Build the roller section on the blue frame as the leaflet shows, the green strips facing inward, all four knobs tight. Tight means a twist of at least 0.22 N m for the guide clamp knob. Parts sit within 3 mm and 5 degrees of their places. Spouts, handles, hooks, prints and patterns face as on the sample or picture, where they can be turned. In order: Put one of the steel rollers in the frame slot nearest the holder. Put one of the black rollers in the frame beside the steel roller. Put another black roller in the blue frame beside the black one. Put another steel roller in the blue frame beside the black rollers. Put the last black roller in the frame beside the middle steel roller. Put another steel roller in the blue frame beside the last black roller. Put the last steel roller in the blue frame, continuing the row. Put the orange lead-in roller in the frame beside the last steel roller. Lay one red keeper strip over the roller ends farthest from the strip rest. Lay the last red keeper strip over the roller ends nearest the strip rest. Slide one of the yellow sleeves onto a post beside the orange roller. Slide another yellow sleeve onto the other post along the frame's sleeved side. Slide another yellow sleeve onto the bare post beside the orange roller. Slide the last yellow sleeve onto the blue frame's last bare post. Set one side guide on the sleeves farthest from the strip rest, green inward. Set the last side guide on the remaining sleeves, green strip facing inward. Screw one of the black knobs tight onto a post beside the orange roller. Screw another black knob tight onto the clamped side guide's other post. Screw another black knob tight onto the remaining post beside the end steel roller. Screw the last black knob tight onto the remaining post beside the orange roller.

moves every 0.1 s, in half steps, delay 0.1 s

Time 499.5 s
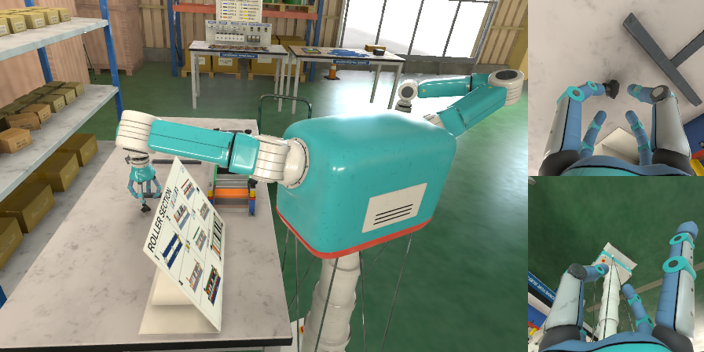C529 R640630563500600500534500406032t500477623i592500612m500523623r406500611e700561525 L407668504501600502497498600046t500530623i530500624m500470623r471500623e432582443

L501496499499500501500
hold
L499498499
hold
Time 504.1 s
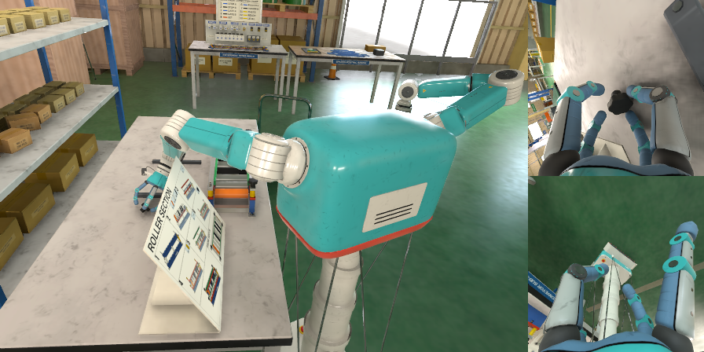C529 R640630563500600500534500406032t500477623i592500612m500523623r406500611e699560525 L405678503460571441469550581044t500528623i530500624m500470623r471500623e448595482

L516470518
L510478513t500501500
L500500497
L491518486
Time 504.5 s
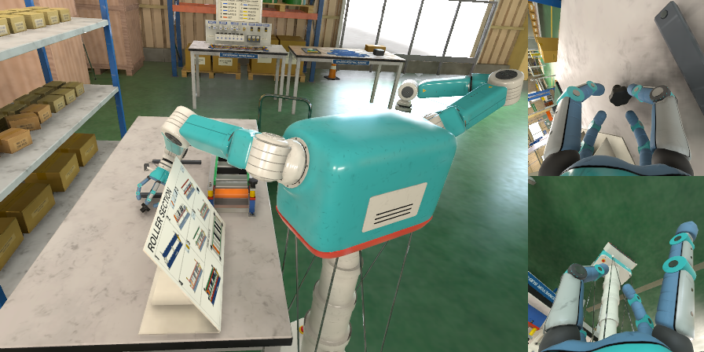C529 R640630563500600500534500406032t500477623i592500612m500523623r406500611e699560525 L407675505460571441469550581046t500530623i530500624m500470623r471500623e449593483

L489522483
L493512487
hold
hold
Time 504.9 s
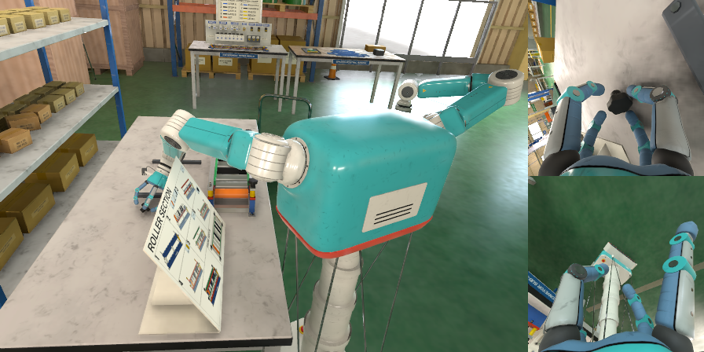C529 R640630563500600500534500406032t500477623i592500612m500523623r406500611e699560525 L406678503460571441469550581045t500529623i530500624m500470623r471500623e448595482

hold
L500502497t500499500i495500498m500504499r503500499
L500504497t500494498i488500496m500511496r510500497
Lt500490497i483500494m500517494r516500495
Lt500490497i485500494m500516494r515500494
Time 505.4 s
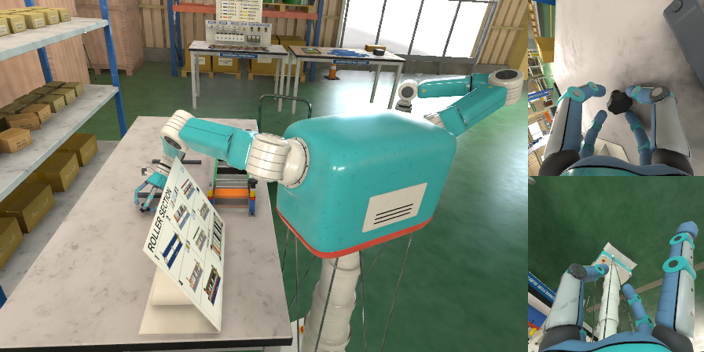C529 R640630563500600500534500406032t500477623i592500612m500523623r406500611e699560525 L405678503460571441469550581042t500528622i528500623m500472623r472500623e448595482

Li488500495r513500495
Lm500508497
Lt500495498i490500497m500506499r510500497
Lt500496499i493500498m500503500r507500498
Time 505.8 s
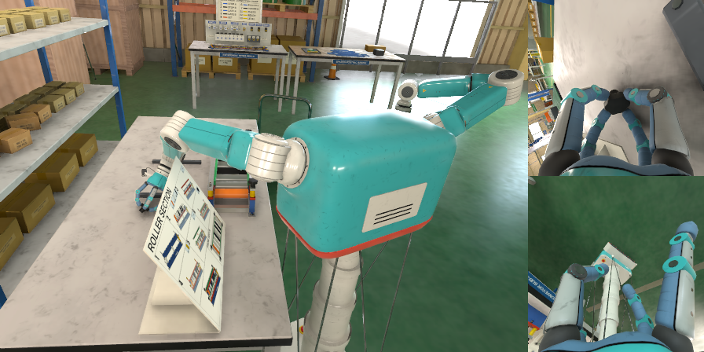C529 R640630563500600500534500406032t500477623i592500612m500523623r406500611e699560525 L406679503460571441469550581029t500523621i521500621m500481620r478500621e448596482

L501494499m500504499
L501480499r508500497
L499466499501500499500e486480486
L499466499507500496500e479476476
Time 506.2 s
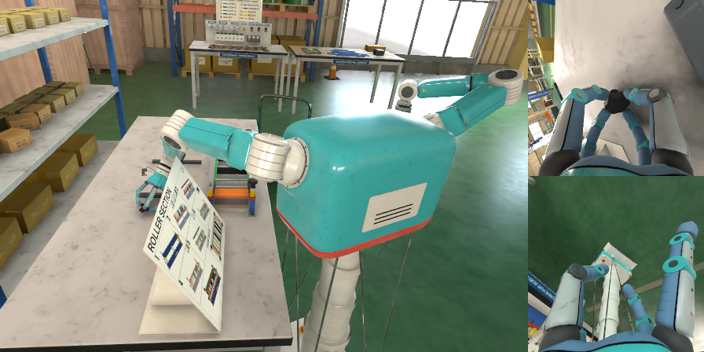C529 R640630563500600500534500406032t500477623i592500612m500523623r406500611e699560525 L406678503460571441469550581030t500523622i521500621m500480621r477500622e448594481

L500476497511500491500
L500484497517500489500
L500492497523500486500
L499496499525500483500
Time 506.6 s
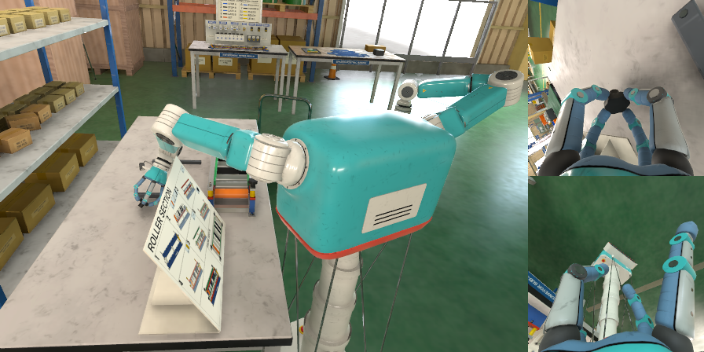C529 R640630563500600500534500406032t500477623i592500612m500523623r406500611e700561525 L406673502464577447472545585030t500523622i521500621m500480621r478500622e443589476

L500496497525500483500
L500496497525500483500
L499498496525500483500
L499498496524498481500
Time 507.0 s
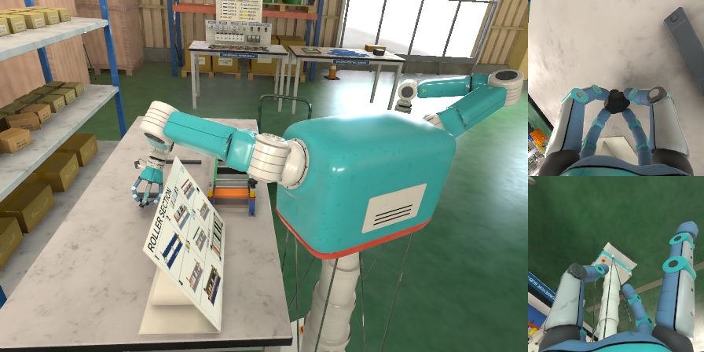C529 R640630563500600500534500406032t500477623i592500612m500523623r406500611e700561525 L406673503475589463477532592029t500523622i521500621m500480621r478500622e438584466

L500498497524500481500
L500498497525500483500
L499498496525500483500
L499498496525500483500
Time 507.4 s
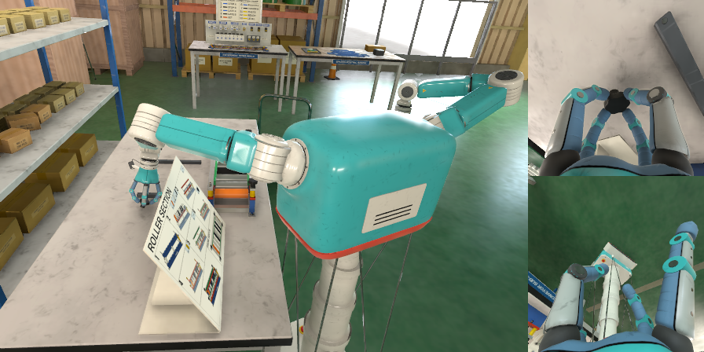C529 R640630563500600500534500406032t500477623i592500612m500523623r406500611e700561525 L406673503487597480480517596029t500523622i521500621m500480621r478500622e434583456

L499498499525500483500
L500498497525500483500
L500498497525500483500
L499498496525500483500
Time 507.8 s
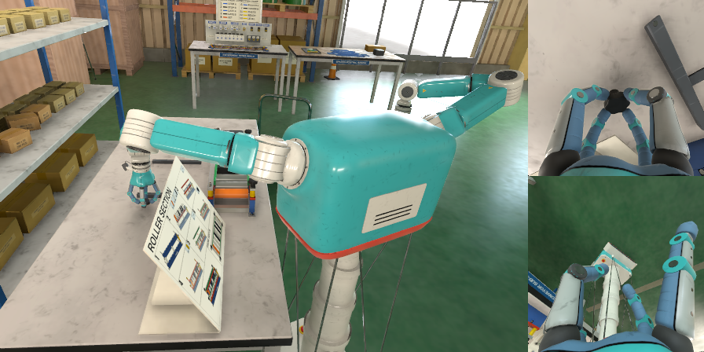C529 R640630563500600500534500406032t500477623i592500612m500523623r406500611e700561525 L406673503499600499481501598029t500523622i521500621m500480621r478500622e432583447

L499498496524500484500
L499498496523500486500
L499498499518500487500i493501497r508501497
L499506499513500493500i493501497r508501497
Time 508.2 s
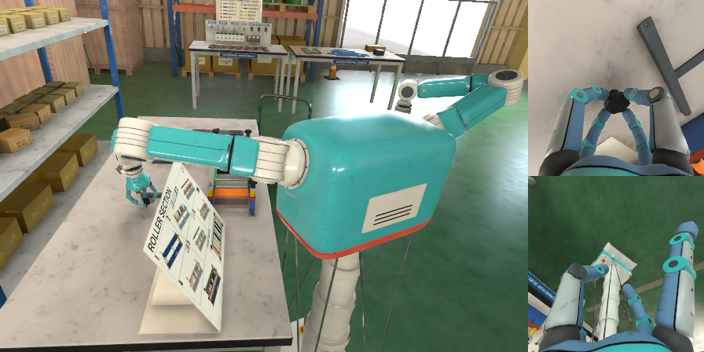C529 R640630563500600500534500406032t500477623i592500612m500523623r406500611e700561525 L406674503511598516480486597029t500523622i521500621m500480621r478500622e431585439

L501514499507500496500i493501497r508501497
L501520499503500497500i493501497r508501497
L501522499i493501497r508501497
L500514500i493501497r508501497
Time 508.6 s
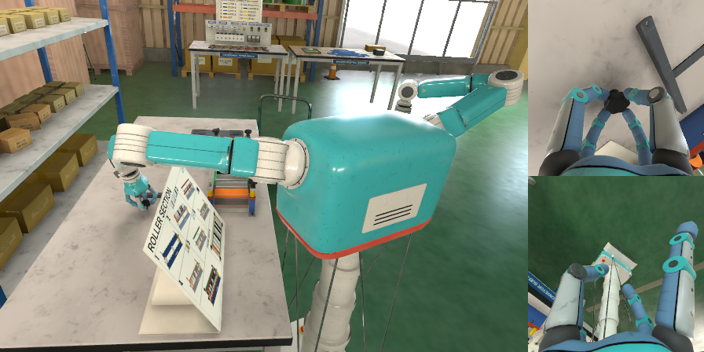C529 R640630563500600500534500406032t500477623i592500612m500523623r406500611e700561525 L406676503515596523479481596029t500523622i521500621m500480621r478500622e431588438

Li493501497r508501497
L501502499500500500500t500494498i491501497m500506498r509501497
Lt500493497i490501496m500508497r511501496
Lt500494498i492501497m500506498r509501497
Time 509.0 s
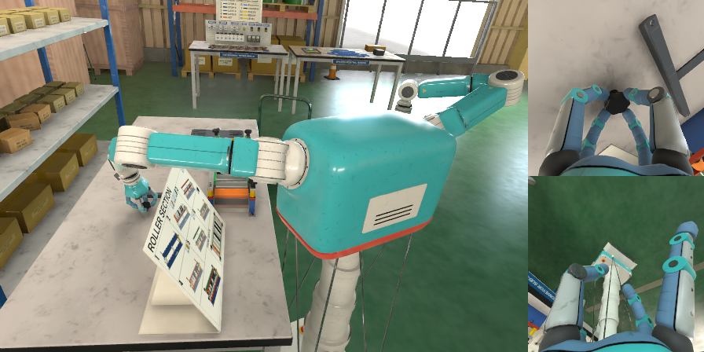C529 R640630563500600500534500406032t500477623i592500612m500523623r406500611e700561525 L406678503515596523479480596029t500523622i521500621m500480621r477500622e431590438

L503500497t500498499i497500499m500502499r503500499
L501498499t500501500i501500500m500499500r499500500
Lt500502500i502500500m500498500r498500500
Lt500503500i503500500m500497500r497500500
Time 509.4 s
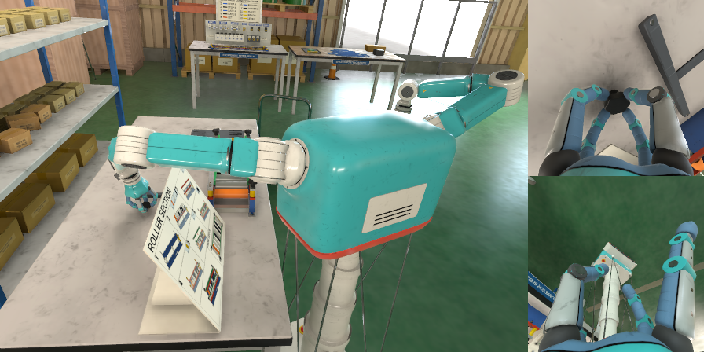C529 R640630563500600500534500406032t500477623i592500612m500523623r406500611e700561525 L406678503515596523479480596030t500524622i522500621m500480621r477500622e431589438

hold
Li502500500
Lt500501500i502500500m500497500
L500494497r499500500
